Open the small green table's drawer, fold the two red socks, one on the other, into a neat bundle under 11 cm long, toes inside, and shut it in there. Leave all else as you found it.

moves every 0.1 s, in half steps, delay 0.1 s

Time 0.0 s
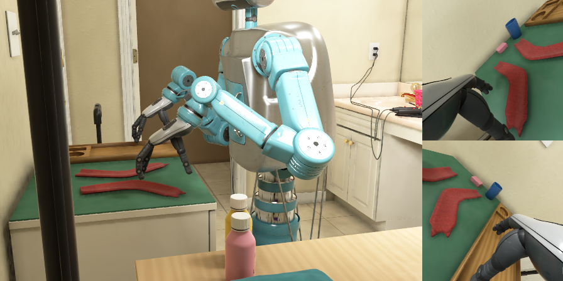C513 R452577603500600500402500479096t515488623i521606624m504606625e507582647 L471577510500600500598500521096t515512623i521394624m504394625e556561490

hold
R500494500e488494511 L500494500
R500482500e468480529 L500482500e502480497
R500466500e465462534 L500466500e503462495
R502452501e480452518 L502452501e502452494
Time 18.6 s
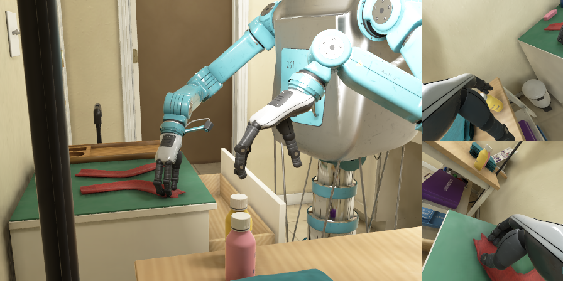C513 R474589513500600500469500405030t515524624i521569625m504569625e494534607 L526553439500600500592500540096t515512623i521394624m504394625e614534435

Ri500495500
Rt500505500i500495500m500496500
Rt500505500i500495500m500496501
Rt500505500i500495500
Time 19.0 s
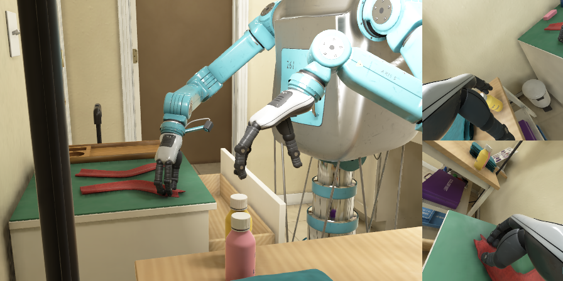C513 R474589513500600500469500405022t515527624i521563625m504565625e494534607 L526553439500600500592500540096t515512623i521394624m504394625e614534435

Rt500506500i500495500m500495500
Rt501506500i500496500m500495500
Rt501506500m500495500
Rt501508498i500495498m500498499
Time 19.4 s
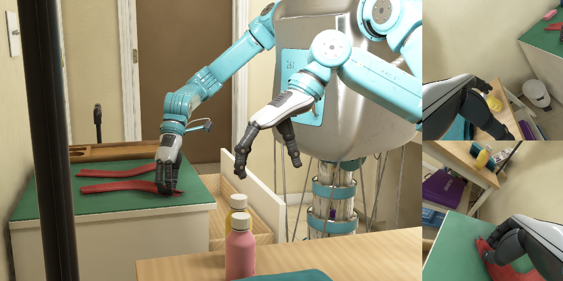C513 R474589513500600500469500405012t514531625i521557626m504559625e494534607 L526553439500600500592500540096t515512623i521394624m504394625e614534435

Rt503522492i499486495m500494497
Rt504532486i498479491m500490495
Rt504527488i499483492m500492496
Rt504524489m500495498
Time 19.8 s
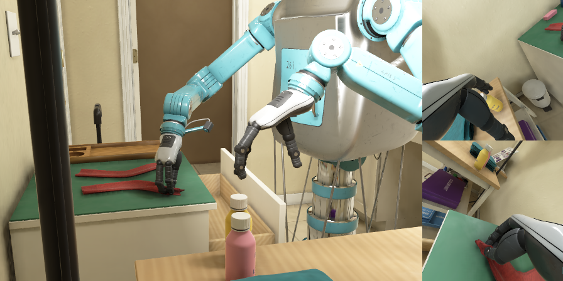C513 R474589513500600500469500405000t515538623i521552624m504553623e494534607 L526553439500600500592500540096t515512623i521394624m504394625e614534435

Rt503521491i498486494
Rt504516494i501488495m501498500
Rt503513495i501490496m501499500
R500500502t502508498i500493498m500500501
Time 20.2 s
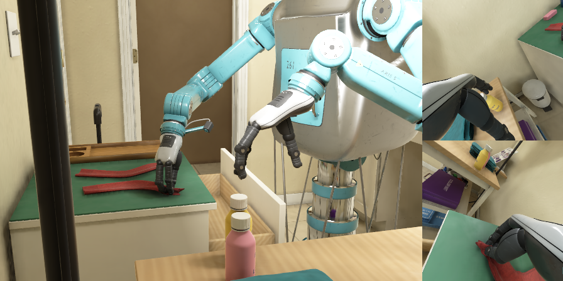C513 R474589513500600500469500405000t514539623i521552625m504552623e494534607 L526553439500600500592500540096t515512623i521394624m504394625e614534435

R498478504t501505499i499495499m500501501
R490454504500502500500t501504499i499496499
R482436506498504502500t501503499
R476426508498506504500i500497499
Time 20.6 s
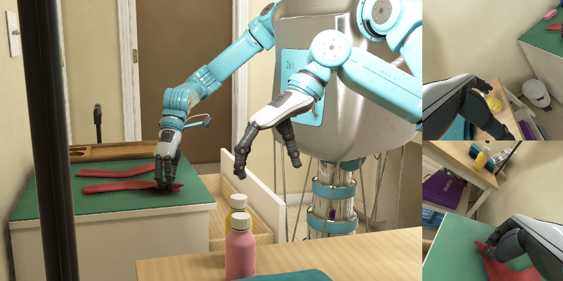C513 R473585514500600500468500405000t514538624i521552625m504553624e493532608 L526553439500600500592500540096t515512623i521394624m504394625e614534435

R464414512496510506500t501502500i500498500e476464518
R452406515494512508500t501502500
R450402517492514510500t501501500
R450400517492514510500m500500501
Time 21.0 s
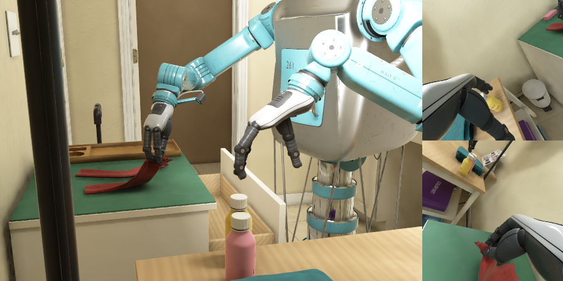C513 R465567516496600497462495408000t514537624i521552626m504553624e489525612 L526553439500600500592500540096t515512623i521394624m504394625e614534435

R448402517492516508500
R448408517492520508500
R450420519492526506500
R450432521492536504500
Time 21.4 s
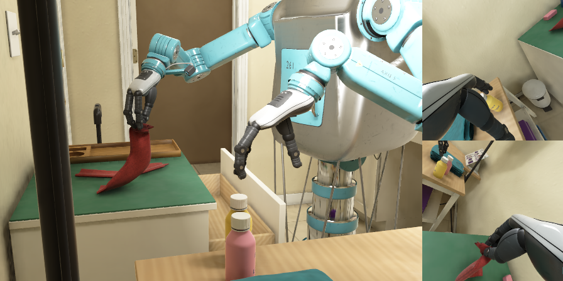C513 R454546520488599491452487413001t514537624i521552626m504553625e485518615 L526553439500600500592500540096t515512623i521394624m504394625e614534435

R448444523490548500500
R446452525488556498500
R446462527488566496500e492488482
R446466529488572496500
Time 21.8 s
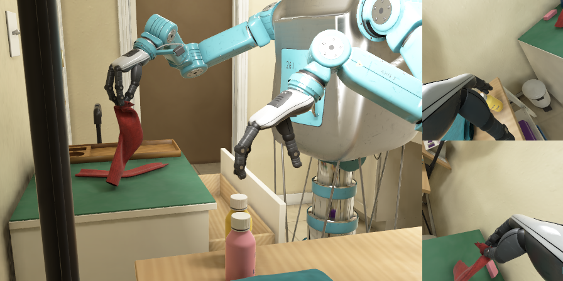C513 R443533525485598488426481435001t514537624i521552626m504553625e483515614 L526553439500600500592500540096t515512623i521394624m504394625e614534435

R444470529488572494500
R446476529488572494500
R446478529486574494500
R448482527486572496500
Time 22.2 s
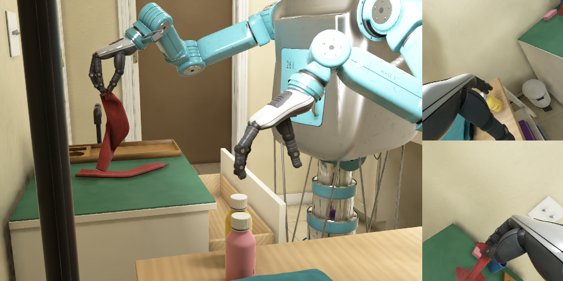C513 R431527531483598487403481483001t514537624i521552626m504553626e481513607 L526553439500600500592500540096t515512623i521394624m504394625e614534435

R452488525486566496500
R456494523484560498500
R458496523484558498500e496486466
R458498523484558498500e496482464
